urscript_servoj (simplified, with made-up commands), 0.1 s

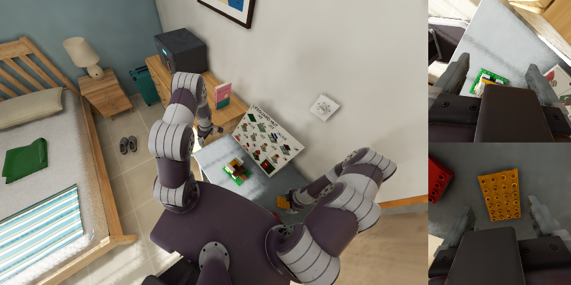R joints 22 73 7 114 1 -13 -125, 321 -295 45, -1 0 -100, 98 21 -1, 88. L joints 15 29 39 90 0 21 70, 422 284 204, 1 0 -100, 100 -9 1, 94. Torso joints 815. Base. Camera 5 30 936, 48 23 -85, 43 -90 0
right: servoj([0.3853, 1.2671, 0.1171, 1.9983, 0.0108, -0.2294, -2.1770])
right: rq_move(17)
left: servoj([0.2582, 0.4985, 0.6817, 1.5756, -0.0033, 0.3729, 1.2289])
left: rq_move(0)
set_torso([0.815])
set_base([0.000, 0.000, 0.0000])

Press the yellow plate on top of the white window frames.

right: servoj([0.3770, 1.2921, 0.1162, 1.9712, 0.0114, -0.2252, -2.1605])
right: rq_move(38)
